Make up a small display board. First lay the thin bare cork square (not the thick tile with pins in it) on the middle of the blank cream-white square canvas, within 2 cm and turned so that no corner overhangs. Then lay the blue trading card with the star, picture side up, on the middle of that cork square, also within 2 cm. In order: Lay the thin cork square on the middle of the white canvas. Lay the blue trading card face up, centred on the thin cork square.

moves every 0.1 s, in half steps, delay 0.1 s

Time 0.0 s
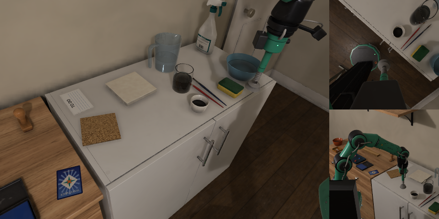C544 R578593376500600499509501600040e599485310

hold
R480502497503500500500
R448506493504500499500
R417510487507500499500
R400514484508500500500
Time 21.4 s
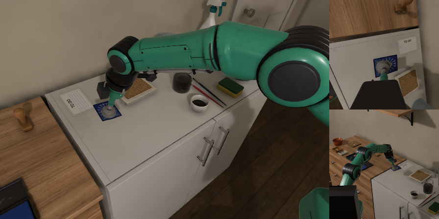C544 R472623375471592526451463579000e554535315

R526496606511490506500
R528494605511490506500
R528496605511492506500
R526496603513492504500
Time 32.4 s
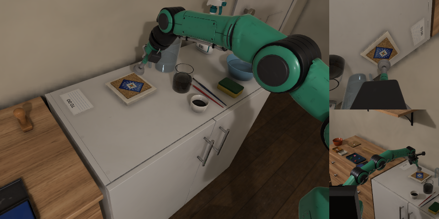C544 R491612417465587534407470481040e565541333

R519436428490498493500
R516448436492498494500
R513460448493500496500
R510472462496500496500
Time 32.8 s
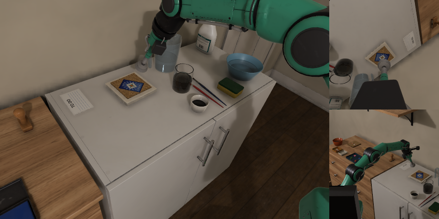C544 R494601404468590529406472482040e568528325

R507482473496500496500
R504490487
hold
hold
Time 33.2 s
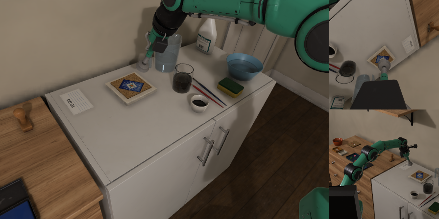C544 R494598400469591527405473482040e569526323

hold
R501498499
hold
hold
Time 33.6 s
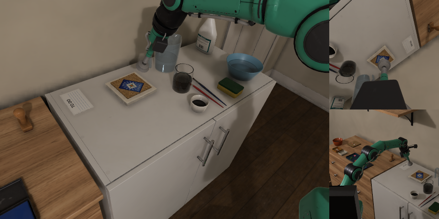C544 R494598400469591527405473482040e569526323

hold
hold
hold
hold
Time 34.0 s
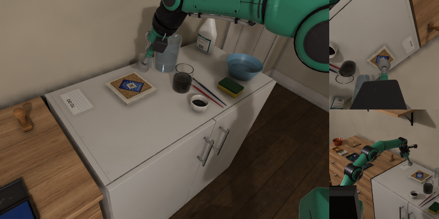C544 R494598400469591527405473482040e569526323

done
